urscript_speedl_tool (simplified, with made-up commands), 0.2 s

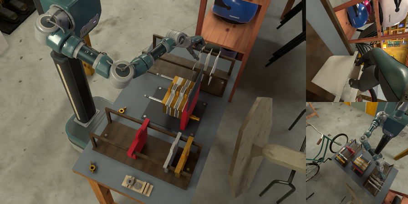R 241 1081 1050, 54 82 -20, 39 -3 92, 23, tips 15 19 125, 15 71 125, 6 43 73, -10 40 65, -22 39 58. Base. Camera 2048, 0 82 57, 100 0 0

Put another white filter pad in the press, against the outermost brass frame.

speedl(in_tool([-0.039, -0.002, -0.053, 0.00, 0.00, 0.00]), a=5)
rq_move(233)
set_thumb([0.000, 0.000, 0.000])
set_index([0.000, 0.000, 0.000])
set_middle([0.000, 0.000, -0.007])
set_ring([0.000, 0.000, 0.000])
set_little([0.000, 0.000, 0.000])
set_base([0.000, 0.000, 0.00])
